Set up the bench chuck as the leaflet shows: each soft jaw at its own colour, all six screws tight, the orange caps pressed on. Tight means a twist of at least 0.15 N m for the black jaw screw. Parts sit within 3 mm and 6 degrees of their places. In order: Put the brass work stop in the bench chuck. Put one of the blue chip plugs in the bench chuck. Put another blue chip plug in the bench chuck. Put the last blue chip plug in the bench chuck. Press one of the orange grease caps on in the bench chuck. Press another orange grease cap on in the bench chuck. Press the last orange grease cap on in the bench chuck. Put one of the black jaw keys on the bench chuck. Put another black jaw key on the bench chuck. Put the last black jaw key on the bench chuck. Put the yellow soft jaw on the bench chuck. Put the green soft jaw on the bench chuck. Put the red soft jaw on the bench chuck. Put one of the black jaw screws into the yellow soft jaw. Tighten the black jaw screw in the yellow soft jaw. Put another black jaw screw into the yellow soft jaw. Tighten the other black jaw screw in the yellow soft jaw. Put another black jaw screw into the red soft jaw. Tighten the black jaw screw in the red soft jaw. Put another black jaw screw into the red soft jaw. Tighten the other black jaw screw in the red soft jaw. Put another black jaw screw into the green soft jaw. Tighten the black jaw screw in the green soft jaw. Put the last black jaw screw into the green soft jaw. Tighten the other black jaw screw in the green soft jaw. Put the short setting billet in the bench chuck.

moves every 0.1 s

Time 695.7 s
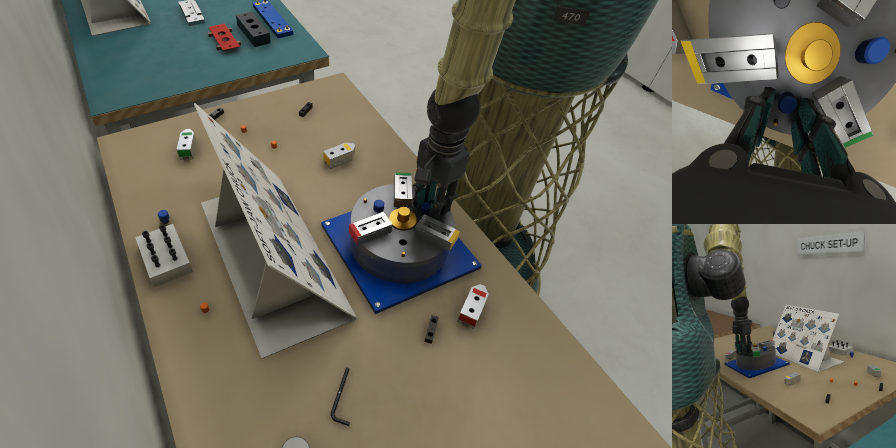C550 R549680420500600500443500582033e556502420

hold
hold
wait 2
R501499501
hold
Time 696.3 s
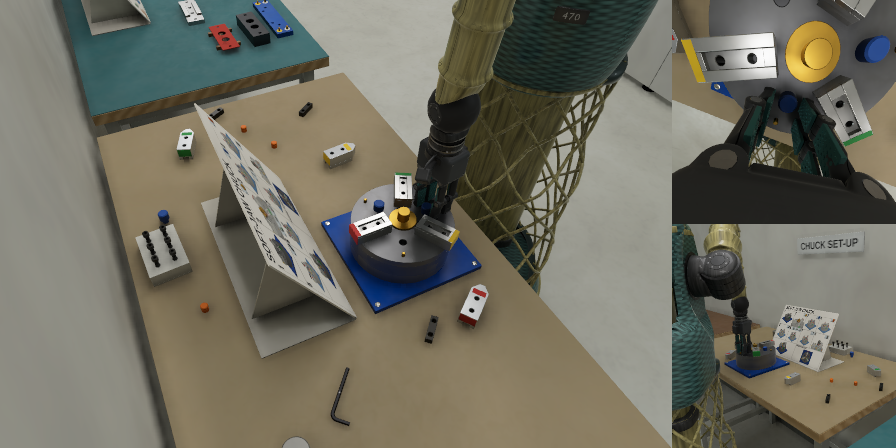C550 R549680420500600500442500582033e556502421

hold
hold
R500492500
R500482500
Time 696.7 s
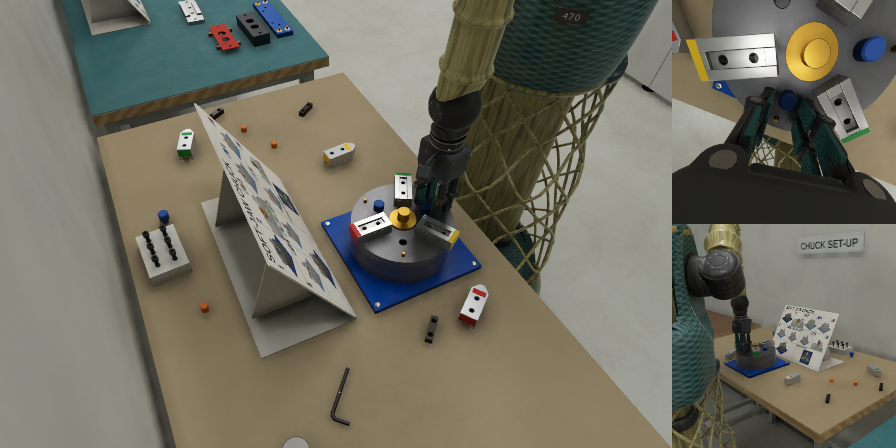C550 R549678420500600500442500582033e555501422

R499467500500498500500
R497454500500494500500
R491445499500486500500
R484442498500479500500e446457568
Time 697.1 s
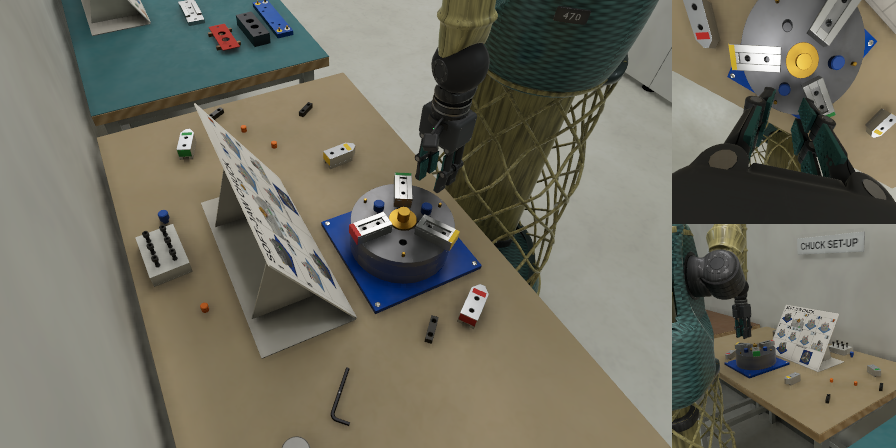C550 R547657420500600499431500572033e544484441

R475449497500475500500e443469567
R468458497501473500500e438482563
R461466496501472500500
R453474494500471500500
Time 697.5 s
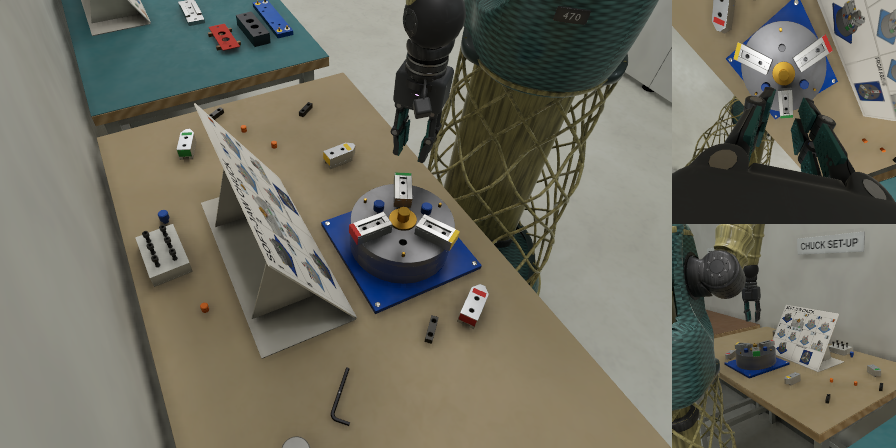C550 R532639419500600500408500538033e517475469

R448482495500470500500
R443488494500469501500e435524546
R441492493500468501500e442528542
R438493493501467501500e445534542
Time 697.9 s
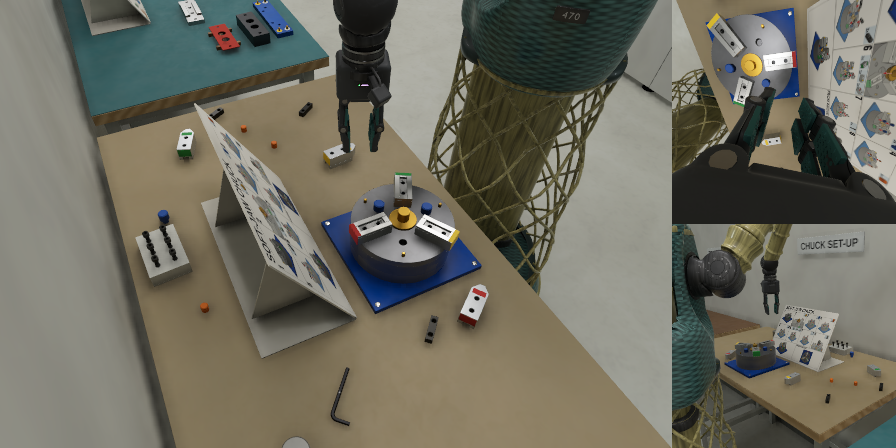C550 R507634416501600500400501491033e487485492

R435493493500466501500e449537542
R433493494500465501500
R433494495500464501500
R433493496500464502500
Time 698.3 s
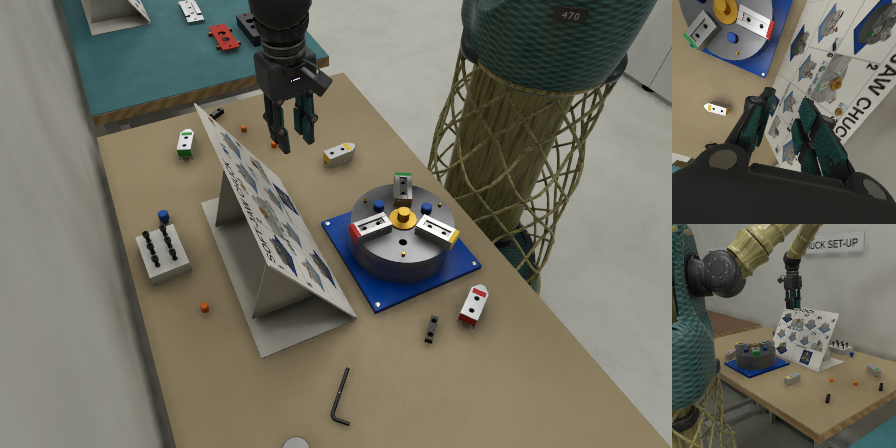C550 R477631414501600500419501442033e465503511

R433493498500465502500e474535530
R434493501500465501500e478533526
R434493502500464501500
R433493505500464502500
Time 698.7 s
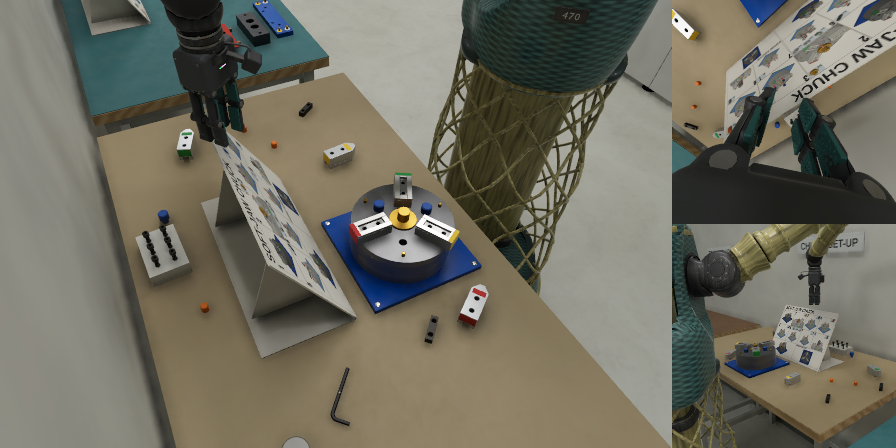C550 R448627415501600500461500408033e454519524

R433494509500465502500
R435494513500467502500
R438496516500470502500
R444506516500476501500e491524509
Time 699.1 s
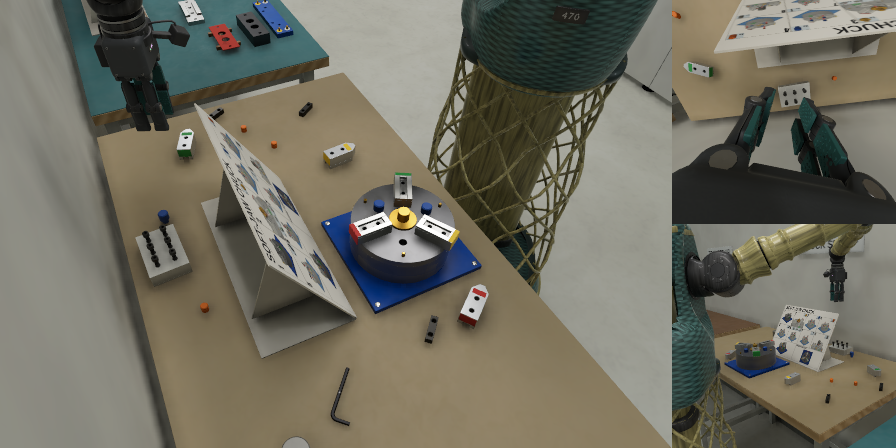C550 R420626421501600499507499400033e448533534

R451519515501485501500
R459534513501492502500
R467548511
R475557509
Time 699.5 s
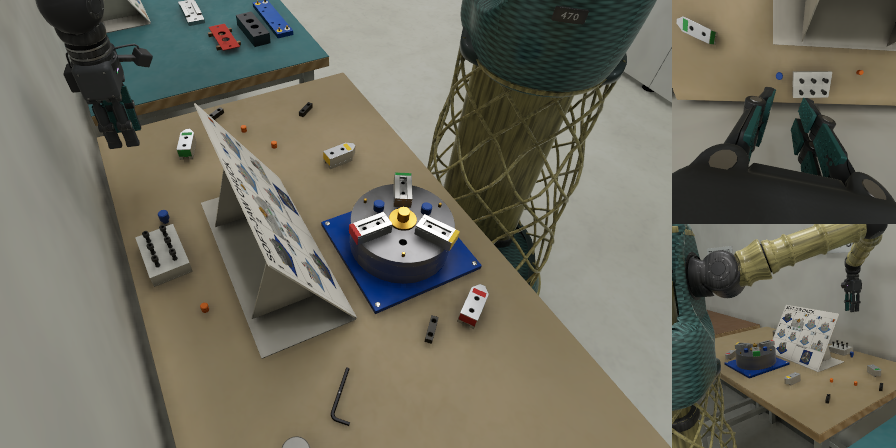C550 R403643427500600500518500402033e444543534

R483563506
R489564504e496511477
R494563503e500497463
R498558501e500501462
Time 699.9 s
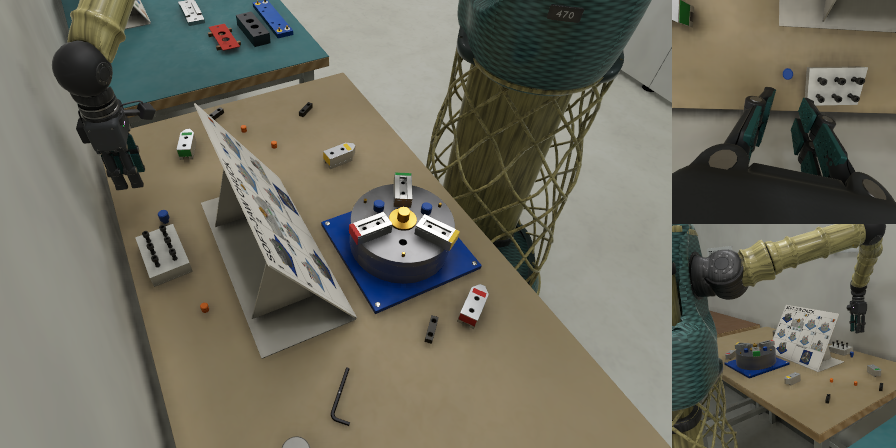C550 R397671429500600501518501402033e443547522

R502552500e497517473
R504539501e496521482
R505525499e497518488
R505512498e497515494
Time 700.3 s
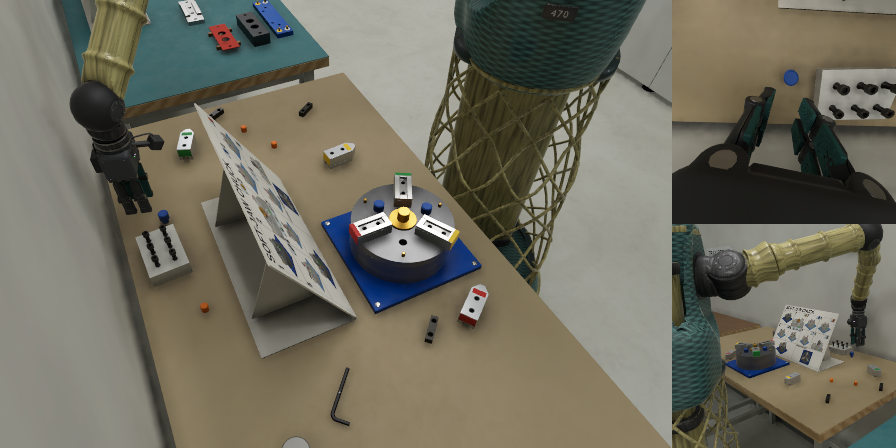C550 R396687429500600500518500402033e442551513

Re497513499
hold
R505498500500500500500
R504499500
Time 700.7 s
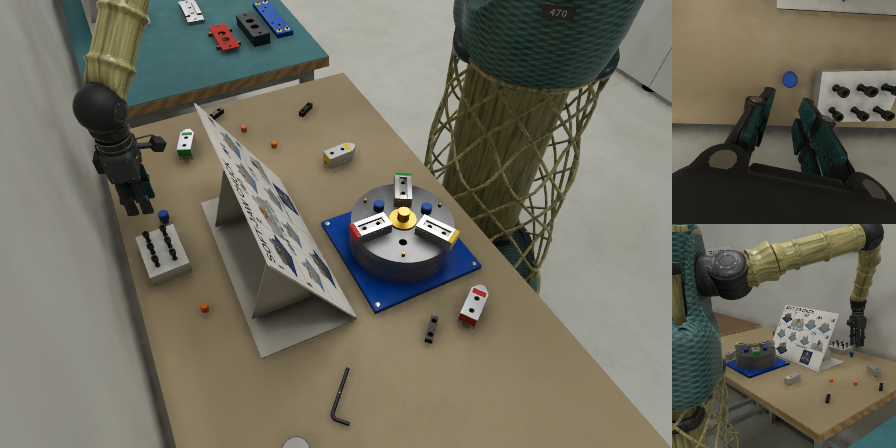C550 R397687429500600500518500402033e442551512

R505501501
R507504502
R509509503
R511514503
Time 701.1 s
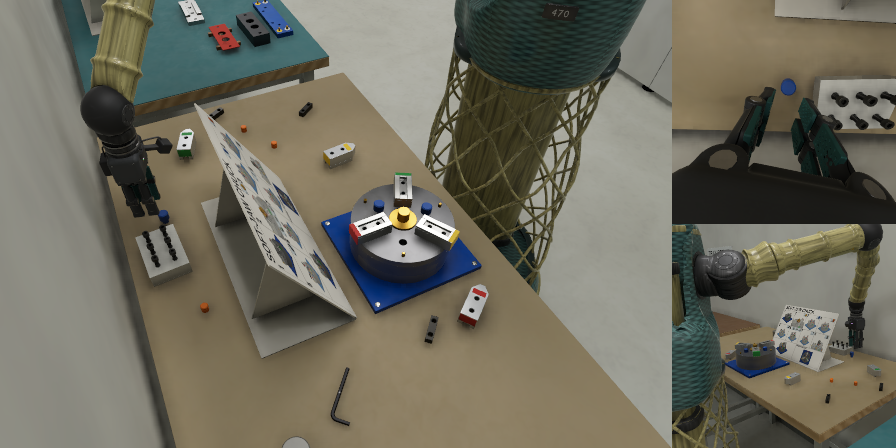C550 R400689430499600500518500402033e442551512

R510518503
R506520502
R502518501
R500513500
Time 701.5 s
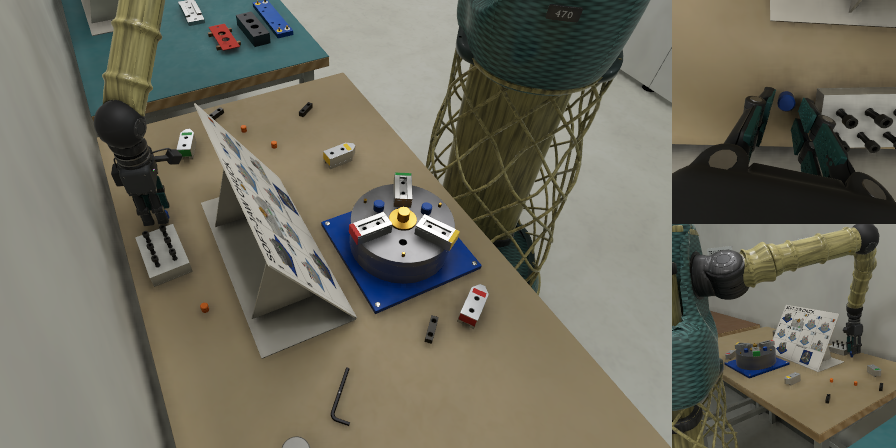C550 R402697430499600500518501402033e442555510

R500508501
Re499508498
hold
hold
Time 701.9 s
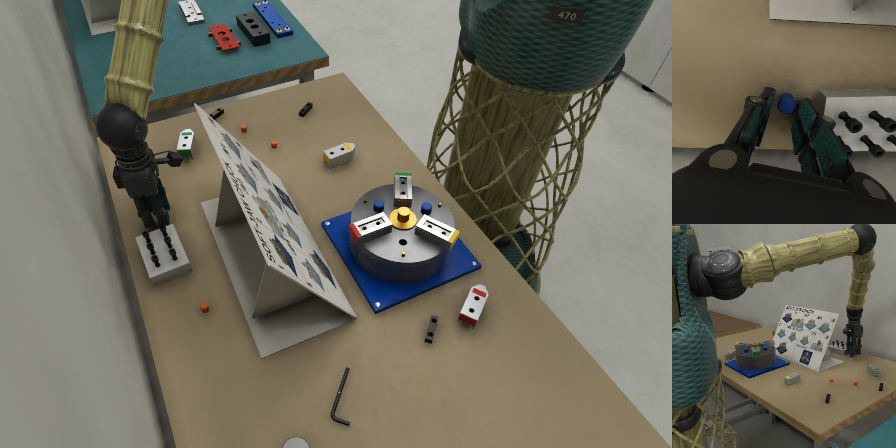C550 R402698430499600500518500402033e442556508

hold
R500501500
R499500499
R498500500
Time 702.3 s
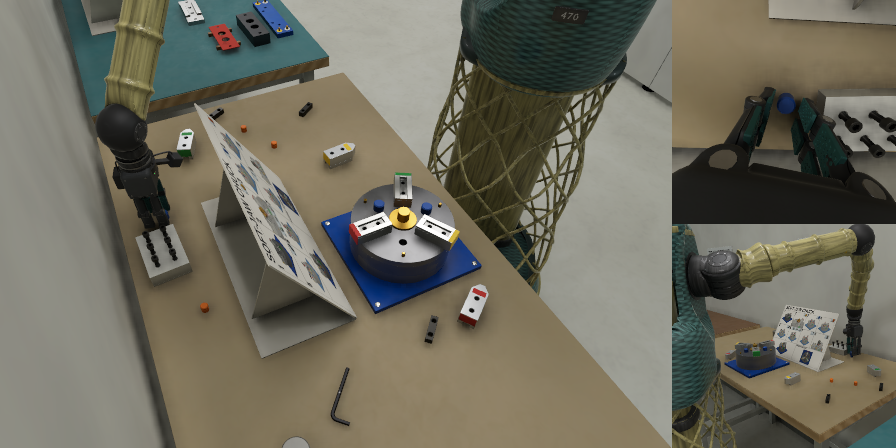C550 R402698430499600500518500402033e441557508

R498500501500500499500
hold
hold
hold
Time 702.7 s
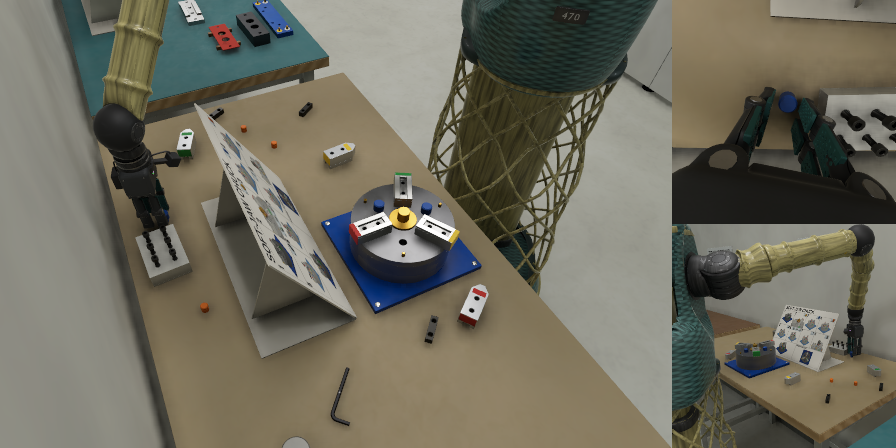C550 R402698430500600500518500402033e441558509

hold
hold
hold
R502498499
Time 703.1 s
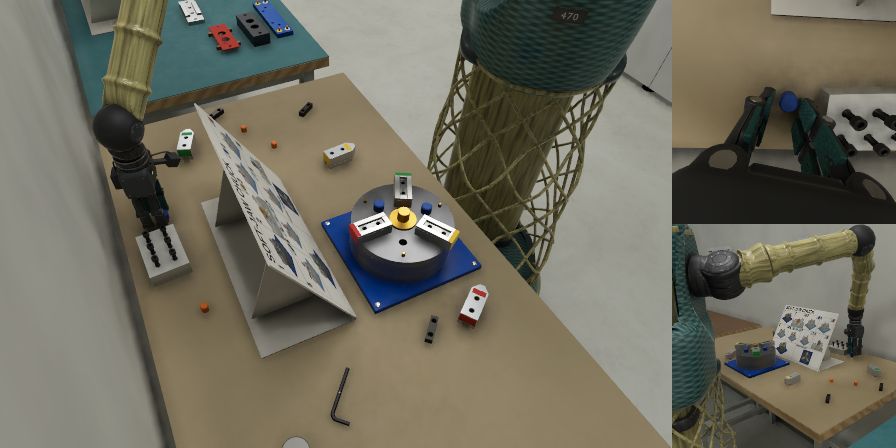C550 R401698430501600500518500402033e441558509

hold
R503498500
R503498500
hold
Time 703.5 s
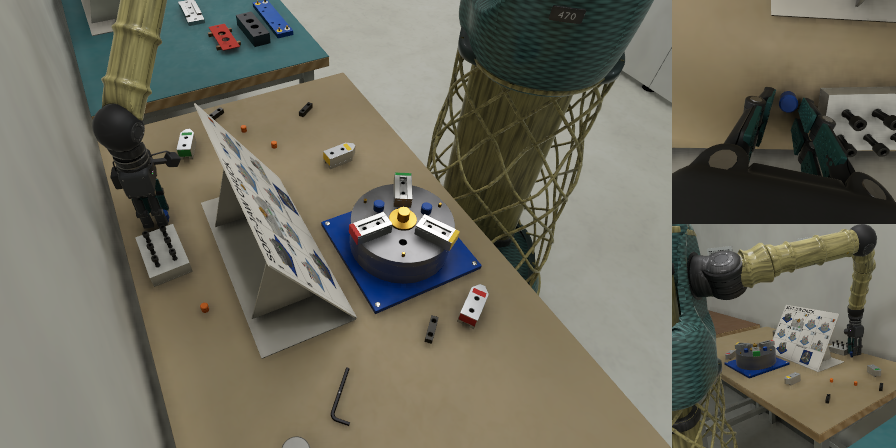C550 R401698430501600500518500402033e441557509

R502498499500500501466
hold
hold
R503499500500500500500
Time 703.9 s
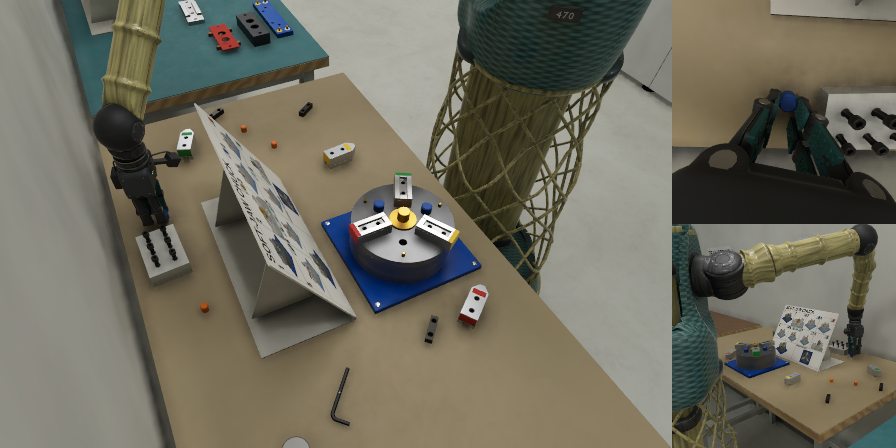C550 R401698430500600500518500402020e441556508

hold
R502499500
hold
hold
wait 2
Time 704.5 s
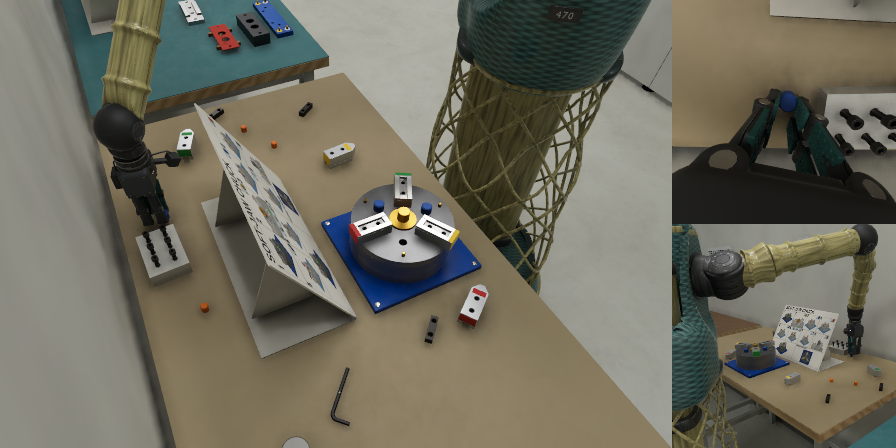C550 R402698430500600500518500402020e442556509

hold
R502501501
hold
hold
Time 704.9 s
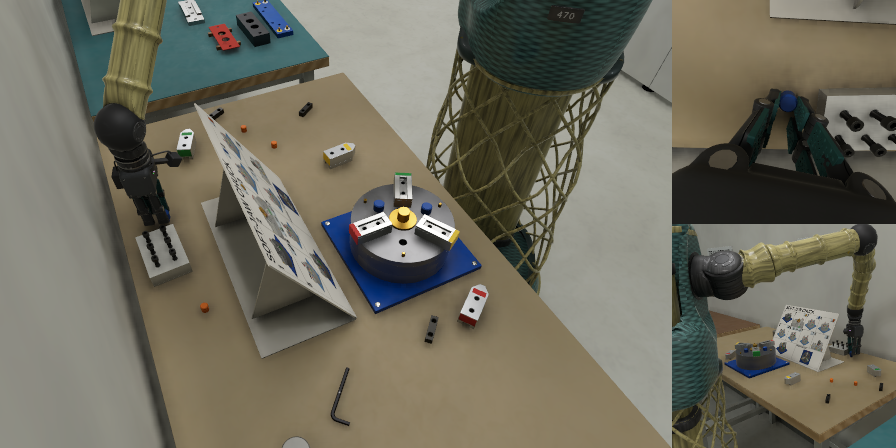C550 R402698430500600500518500402020e441556509

hold
R500493500
R500483500500499500500
R501469500500497500500
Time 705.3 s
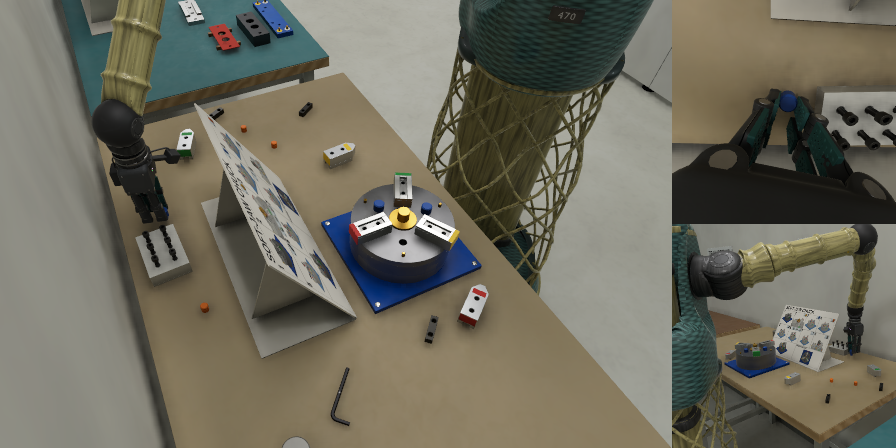C550 R402695430500600500518500402020e441555511

R503456499500495500500
R504445498500491500500e498499537
R504440498501488500500e495520550
R504438499501488500500e496525546
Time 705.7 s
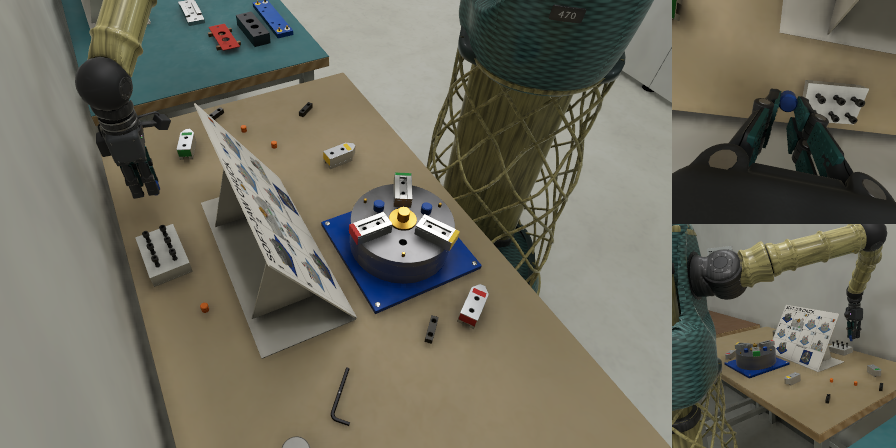C550 R403672429500600499531500405020e441555528

R505439498501487500500
R507438495501486500500
R511437495501486500500
R516436493501485500500
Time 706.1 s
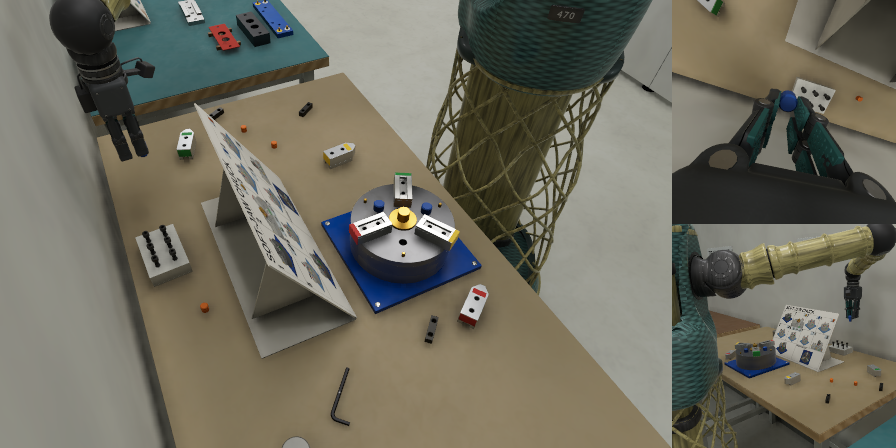C550 R405645427500600499549500413020e442556539

R522438490501485500500
R528447484501486500500
R535459479501485500500
R543475474501485500500
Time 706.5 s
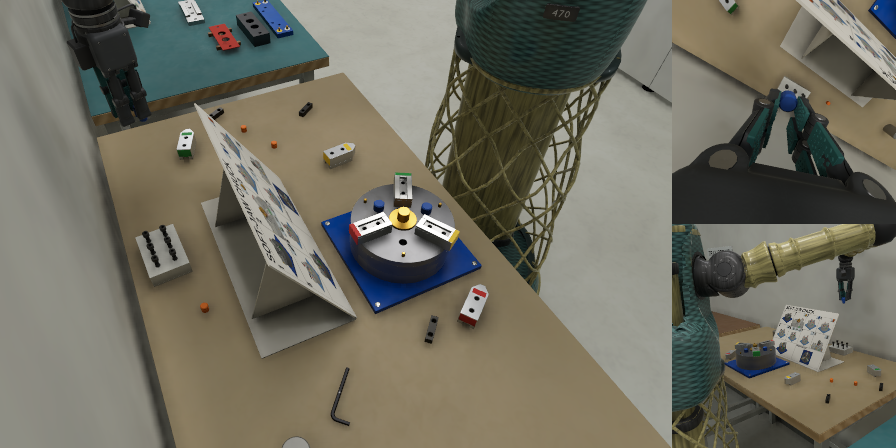C550 R415623422500600500567500426020e444546537

R551490471500486500500
R556502472500486500500
R560507473500485500500
R563509476499485500500
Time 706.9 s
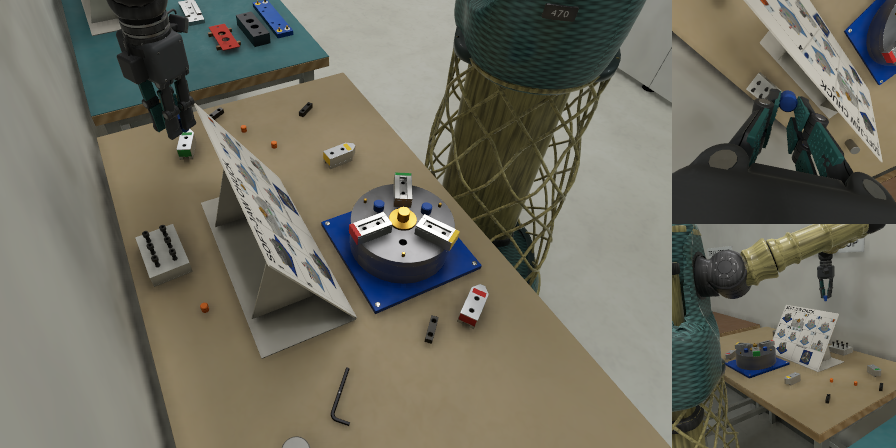C550 R438622410499600501582502443020e447535525

R564510480499486499500e503494482
R563511485499486499500
R561511488499486499500
R559512490499487498500
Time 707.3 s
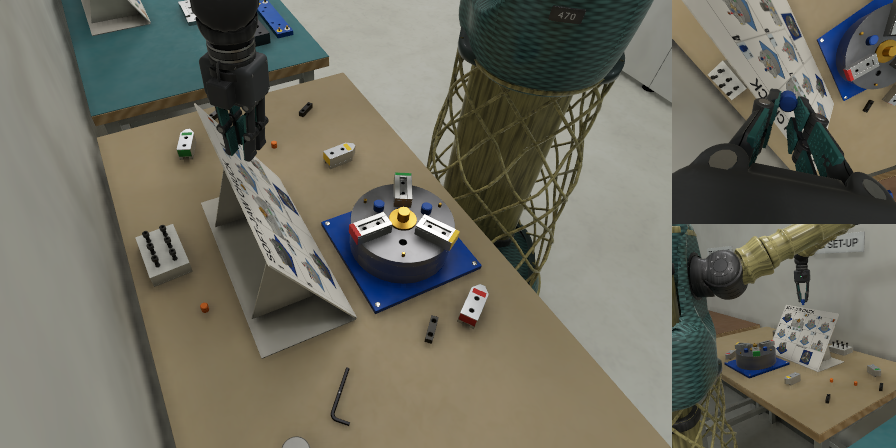C550 R467626401498600500592502462020e450529513

R557512493500488498500
R556512495500491498500
R557513497499495498500
R563512496
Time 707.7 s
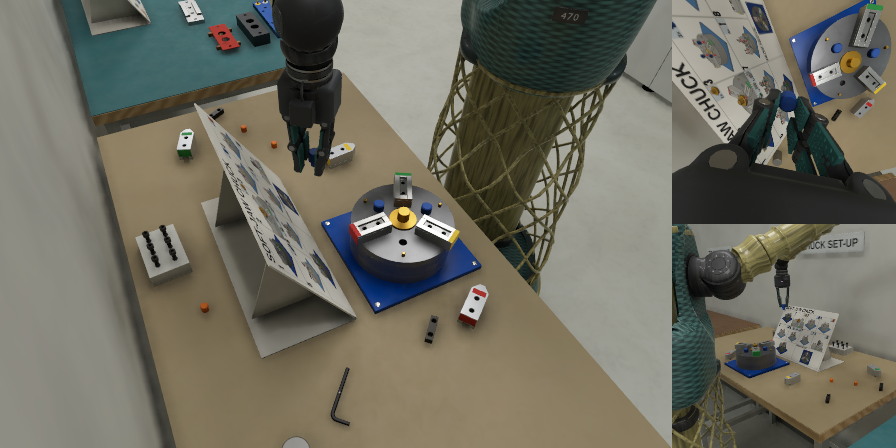C550 R493631398499600500597501475020e454524501

R566512494e520482459
R565520493e522486453
R560530494
R547542496500500499500
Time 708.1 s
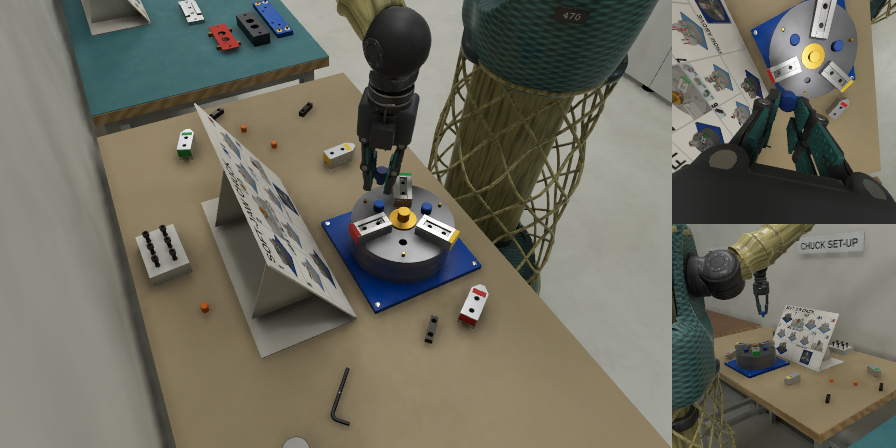C550 R521640395498600500597502475020e464518479

R533551498
R521553499
R513549499
R508537499
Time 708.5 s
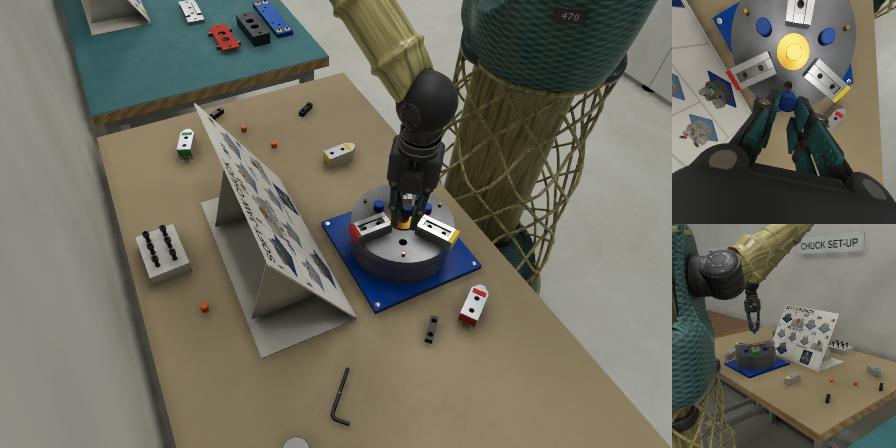C550 R531662395499600501597501475020e469525460

R503525499
R500512500
R500504501
hold
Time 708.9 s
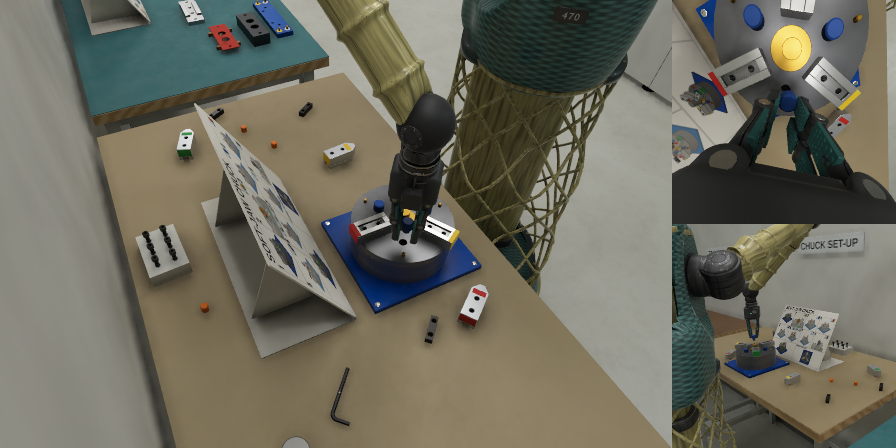C550 R532669395500600500597500475020e470528456

hold
R500500500
R499500500
R499502500
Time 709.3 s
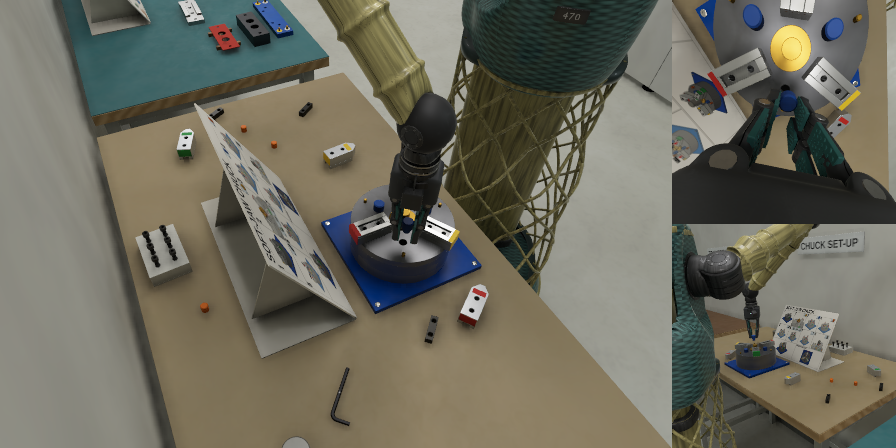C550 R532669395500600500597500475020e470528456

R499508500
R499515500
R499519500
R500518500
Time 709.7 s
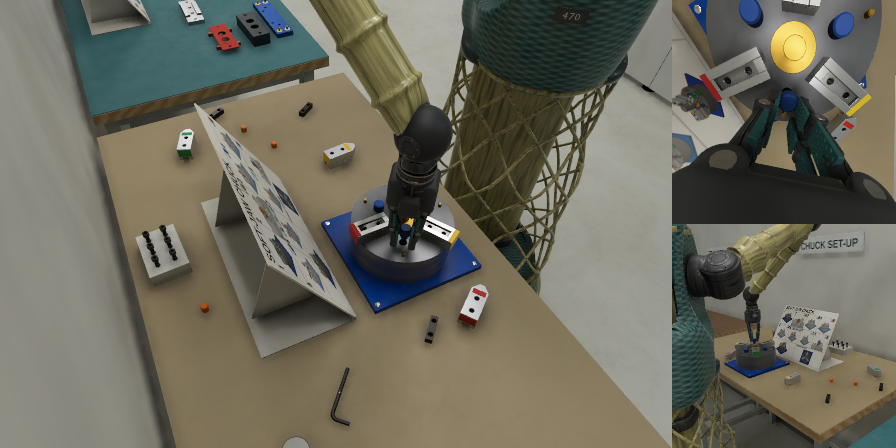C550 R531675395500600500597500475020e470532453

R500514500
R500509500500501500500
R501507501
R501505500
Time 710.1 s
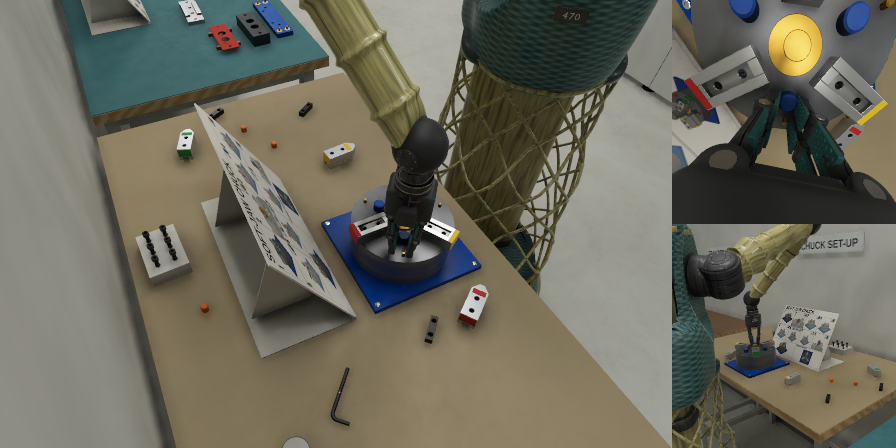C550 R531680395500600500597500474020e471535451

hold
R500501500
hold
R501501500
R501501500500500500514
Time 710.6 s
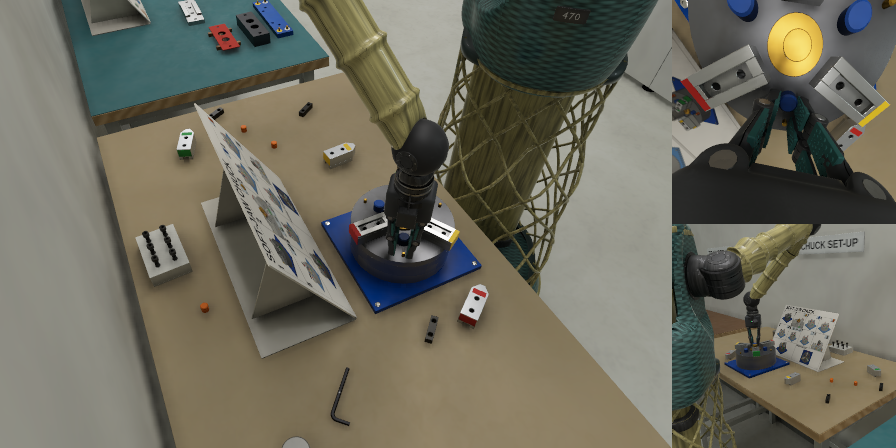C550 R531680395500600500597500474020e471535450

R500501500500500500508
hold
R501499500
hold
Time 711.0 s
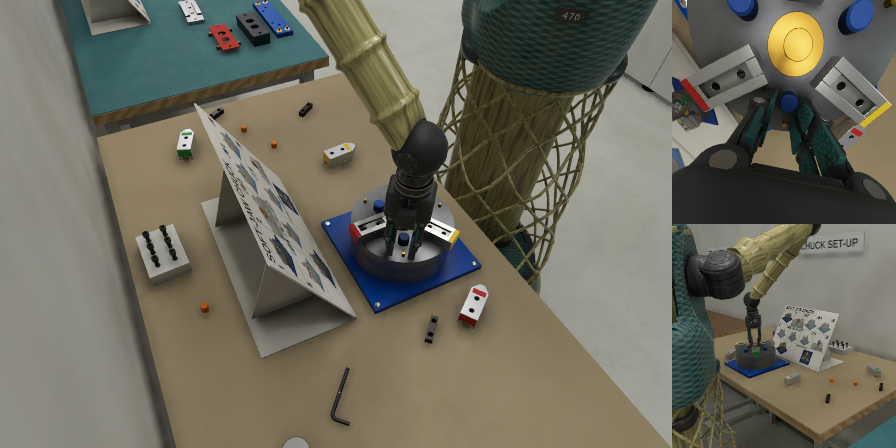C550 R531681395500600500597500474028e471535450

hold
R500500500
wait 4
R500499500
hold
R500500501
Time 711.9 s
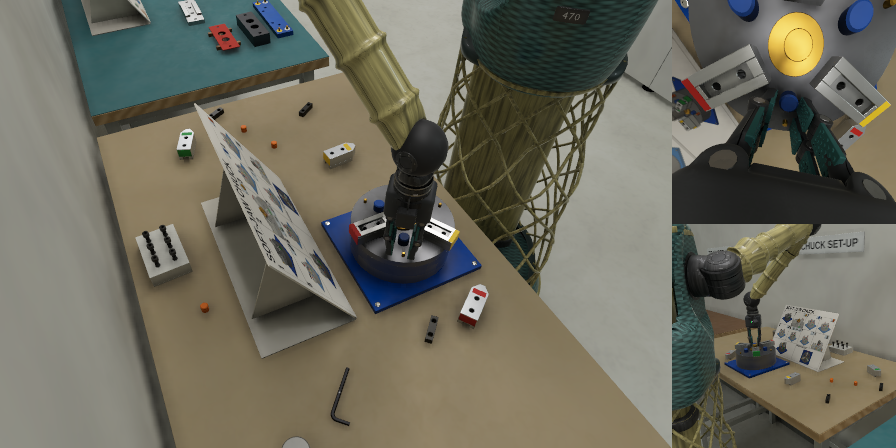C550 R531680395500600500597500474028e471535451

hold
hold
R500492500
R500481500
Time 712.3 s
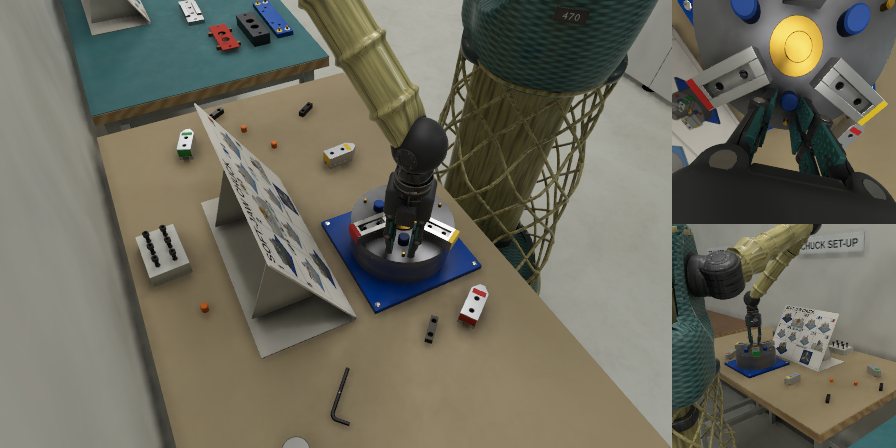C550 R531678395500600500597500474028e471534451

R498467499500502500500
R495455499500506500500
R484447497500514500500
R472445496501522500500
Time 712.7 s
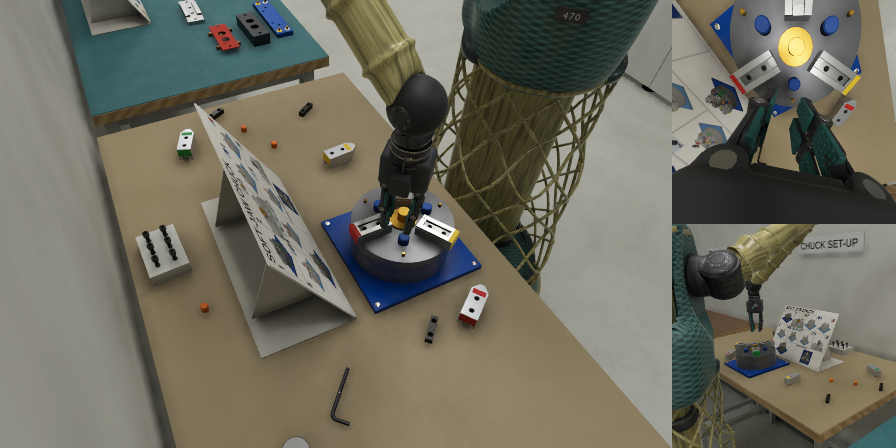C550 R526658394500600500592500460028e468525463

R461449494501529500500e489478543
R453456493501534500500e491482540
R447462491501537500500
R443467491501537500500
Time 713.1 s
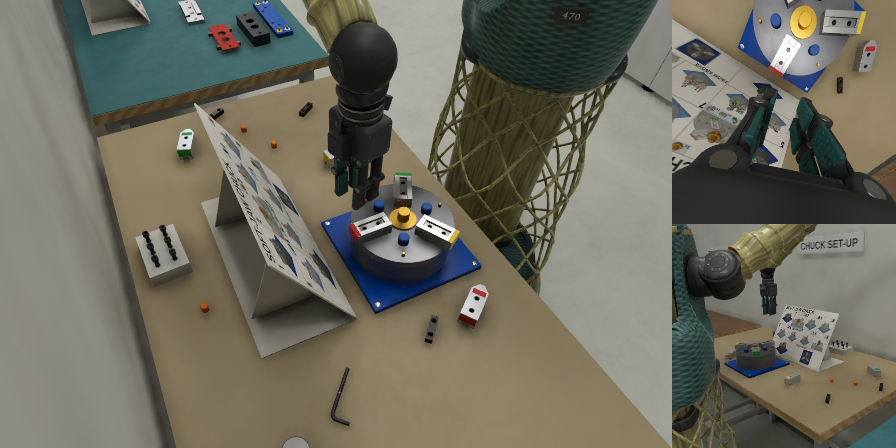C550 R505639391501600500560500420028e463517482

R441471491500537500500
R439473490500537501500
R439475490501536501500e500493515
R439476490501536501500e501492511
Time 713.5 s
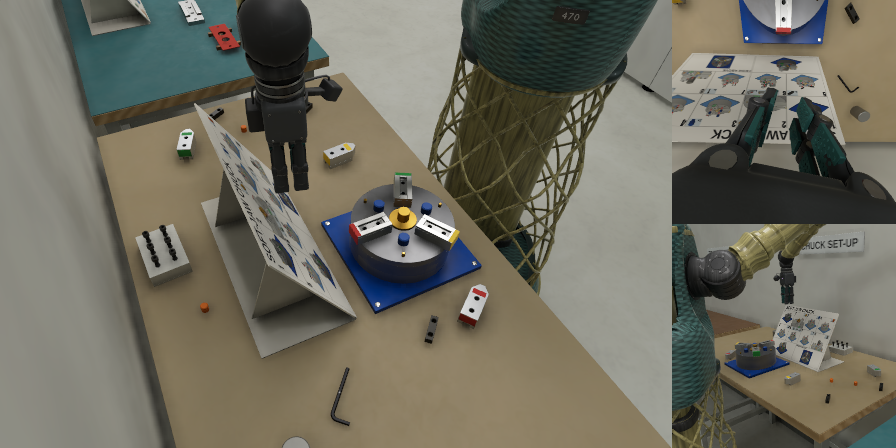C550 R478627387501600500509500400028e460516492

R440478490500537501500e502494506
R441482490500537501500e502496501
R444494491500537501500e502500494
R449508491500536501500e502503487
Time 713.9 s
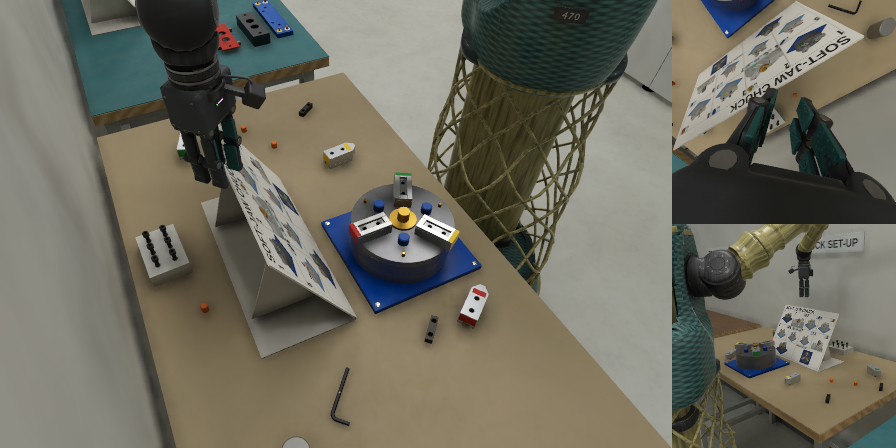C550 R453622383501600500455500411028e461515494

R455525492500533501500e500509482
R461538493500529501500e498515478
R469551495500521501500e495522476
R476559497500512501500e493528476
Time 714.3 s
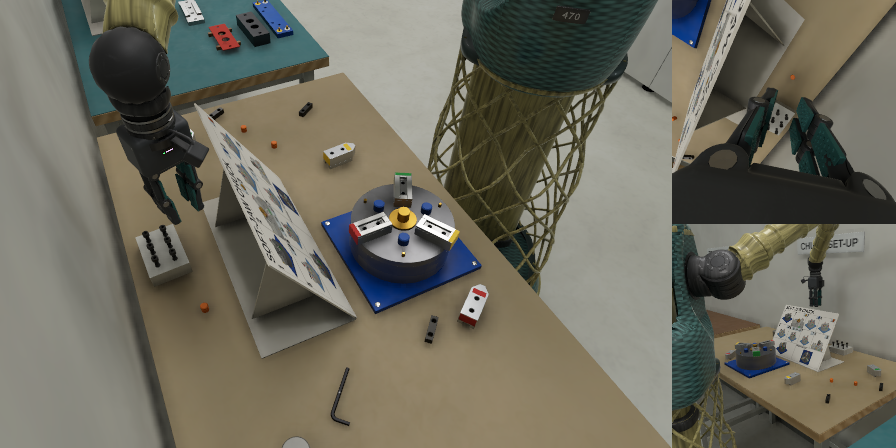C550 R437640381501600500425501433028e459521485

R482564498500506501500e493532477
R487565498e493535478
R491566499499500501500e494535478
R495565499e496535478
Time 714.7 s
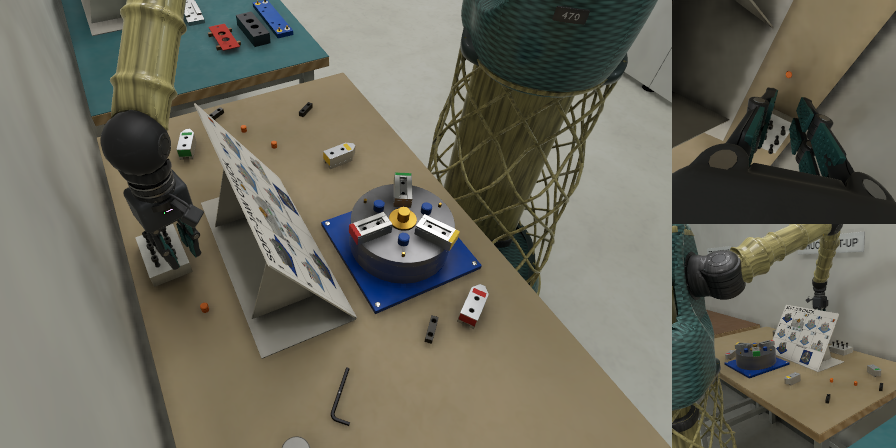C550 R432669380501600501423501436028e456536474

R497560500e497534480
R498552500e498531483
R500538500e500522486
R501524500
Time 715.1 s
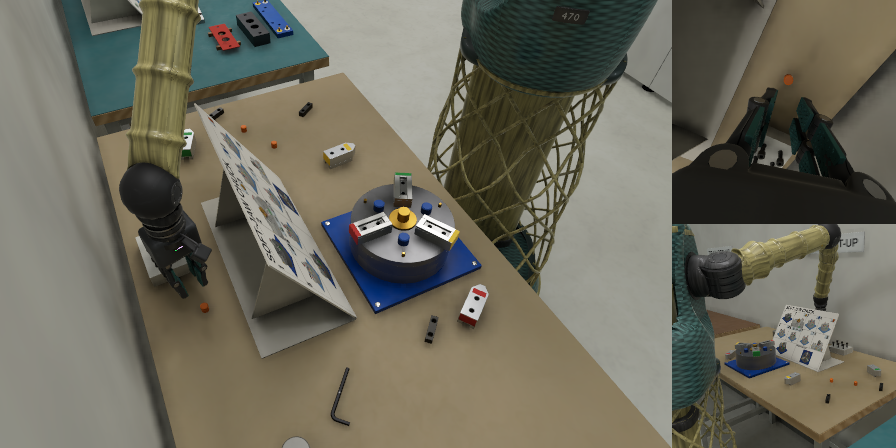C550 R431689380500600501423501436028e456550466

R502510500
hold
hold
R500500500
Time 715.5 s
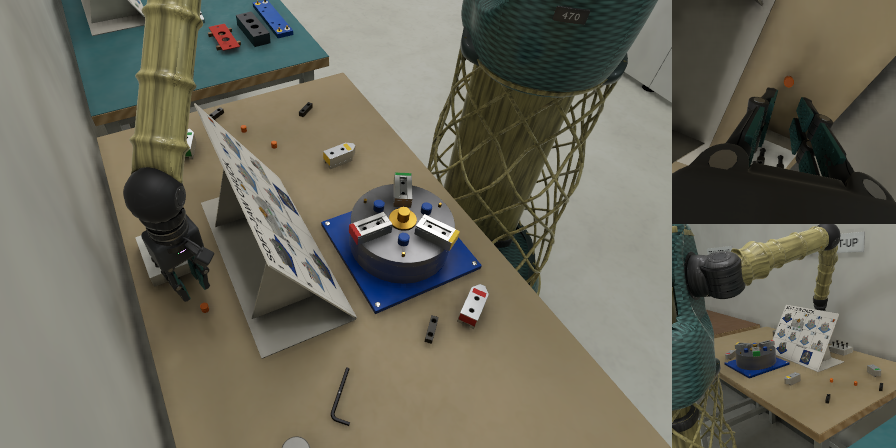C550 R431690380500600500423500436028e456551465

R501501500
R504502497
R507503494
R509507491
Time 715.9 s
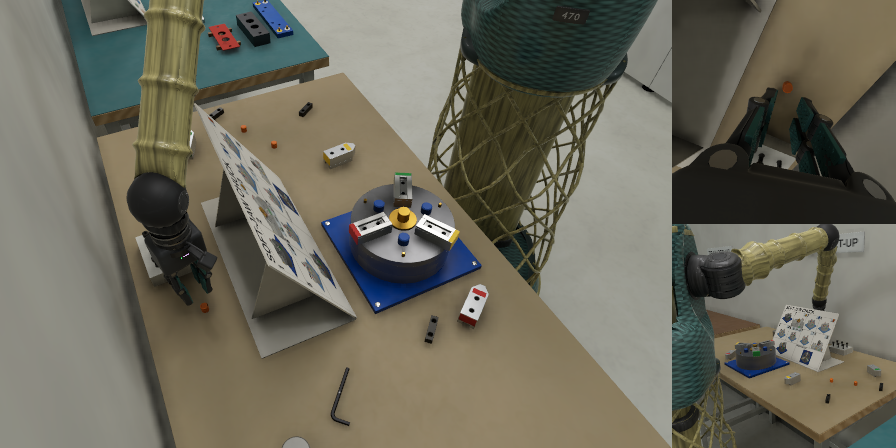C550 R433692378500600500423500436028e456552464

R511512488
R510518490
R506520495
R502517499
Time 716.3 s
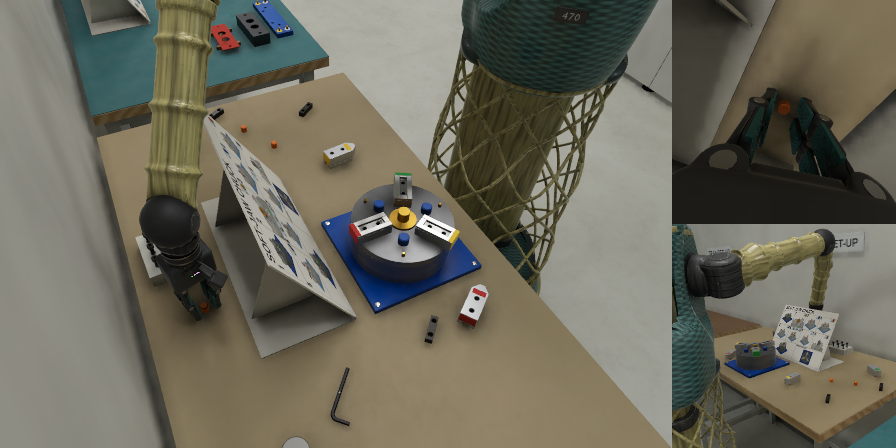C550 R436700375500600500423500436028e458557458

R501511500
R502505499
hold
hold
